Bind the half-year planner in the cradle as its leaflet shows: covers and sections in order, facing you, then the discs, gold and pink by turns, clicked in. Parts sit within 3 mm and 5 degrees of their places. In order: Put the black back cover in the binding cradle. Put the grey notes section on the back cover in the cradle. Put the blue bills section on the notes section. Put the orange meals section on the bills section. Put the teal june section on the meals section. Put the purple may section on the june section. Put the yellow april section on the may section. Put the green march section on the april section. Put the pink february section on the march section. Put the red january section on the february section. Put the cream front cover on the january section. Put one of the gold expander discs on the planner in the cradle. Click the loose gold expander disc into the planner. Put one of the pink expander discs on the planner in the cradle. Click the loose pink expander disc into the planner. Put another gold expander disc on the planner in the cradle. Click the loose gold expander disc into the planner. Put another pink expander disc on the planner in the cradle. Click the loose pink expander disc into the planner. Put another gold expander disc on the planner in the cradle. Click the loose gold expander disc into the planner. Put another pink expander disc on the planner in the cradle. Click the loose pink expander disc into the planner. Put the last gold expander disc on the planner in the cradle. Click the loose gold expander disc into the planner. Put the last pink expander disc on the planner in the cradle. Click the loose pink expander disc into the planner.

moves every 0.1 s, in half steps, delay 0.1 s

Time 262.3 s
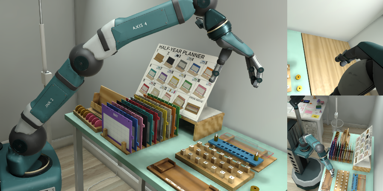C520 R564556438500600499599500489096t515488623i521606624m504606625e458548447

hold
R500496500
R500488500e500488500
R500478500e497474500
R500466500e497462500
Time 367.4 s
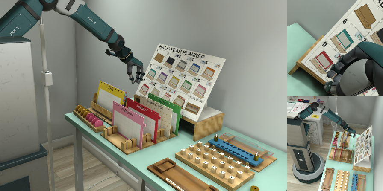C520 R495603579505600504578493562009t515535624i521558625m504559626e410508510

B438500501
B439500501
B444500500
B452500500
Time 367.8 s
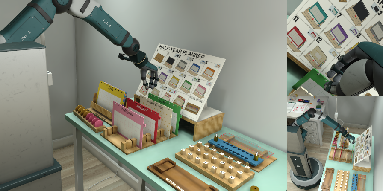C520 R512603559505600504578493563009t515535624i521558625m504559626e427508490

B463500500
B476500500
hold
hold
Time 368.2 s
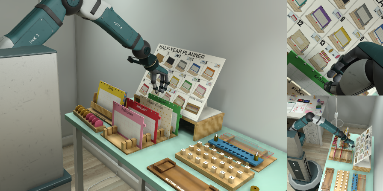C520 R521603548505600504578493563009t515535624i521558625m504559626e438508478

hold
hold
hold
R516514509
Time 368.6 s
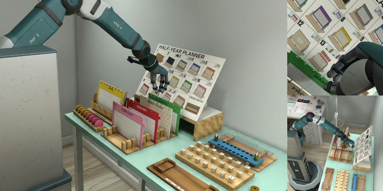C520 R521603548505600504578493563009t515535624i521558625m504559626e438508478

R531530516500502500500
R534544516
R525546511
R513538506
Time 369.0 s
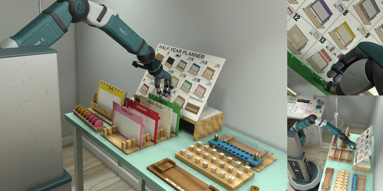C520 R526610551505600504578494562009t515535624i521558625m504559626e443514480

R504528501
R500520500
R498516499
hold
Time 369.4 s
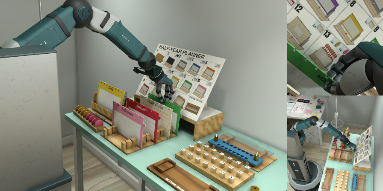C520 R527616552505600504578494562009t515535624i521558625m504559626e445518482

R500504500
hold
Rt500503501i500495500m500494500
hold
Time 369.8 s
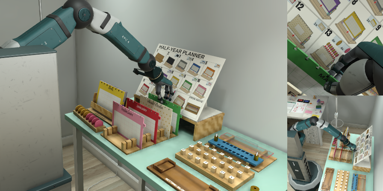C520 R527617552505600504578493562008t515535624i521558625m504558626e446519483

Rt500504501i500494500m500494500
Rt500506500i500495500m500496500
R500494500t501507497i500496498m500497498
R500482500t502521491i499487494m501493496
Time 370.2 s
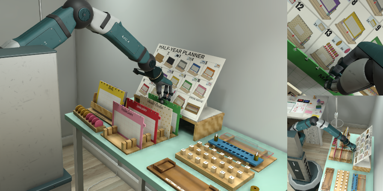C520 R527617552505600504578493562000t515538625i521553626m504553626e445519483

R500460500t504533482i498479488m501488493
R500436500t505536480i497477487m501487493
R498414499m501486492
R500398500
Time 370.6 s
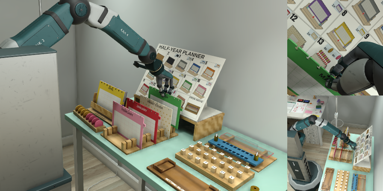C520 R527606552505600504578493562000t515541624i521551625m502552625e443515481

R500394500
R500400500
R494408495
R486414488
